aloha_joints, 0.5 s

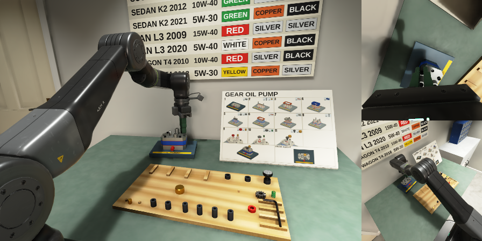R joints 1 71 30 0 79 56, 795 -82 95, 0 1 -100, -85 -53 0, 8. Torso joints 529. Base. Camera -94 -308 410, 93 25 -28, 24 -97 -5
[0.025, 1.238, 0.519, 0.006, 1.382, 0.981, 0.08, 0.529, 0.000, 0.000, 0.000]

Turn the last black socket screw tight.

[0.025, 1.216, 0.568, -0.001, 1.355, 2.057, 0.00, 0.529, 0.000, 0.000, 0.000]
